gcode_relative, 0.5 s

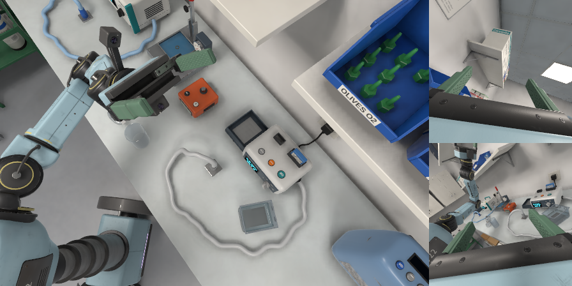R 420 -55 337, -2 100 -7, 96 0 -29, 110. L 411 357 651, 68 -21 71, -51 -82 25, 110. Camera 469 190 939, 0 30 -95, 99 12 4

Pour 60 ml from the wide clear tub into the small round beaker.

T2 G91 G1 X27.0 Y-117.2 Z-76.1 A12.4 B8.1 C-25.8 S110.0
